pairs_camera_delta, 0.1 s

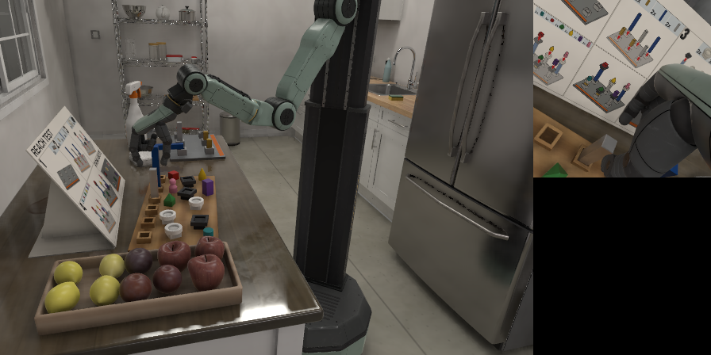R -336 -51 1132, -4 92 39, -99 2 -15, 29, tips 19 23 149, 20 89 150, 8 52 89, -13 49 80. Base. Camera 1462, 4 -92 -39

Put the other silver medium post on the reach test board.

position x=+0 y=+7 z=+3 grip=-8 thumb thumb_x=+0 thumb_y=+6 thumb_z=+0 index index_x=+0 index_y=-5 index_z=+0 middle middle_x=+0 middle_y=+0 middle_z=+0 ring ring_x=+0 ring_y=+0 ring_z=+0
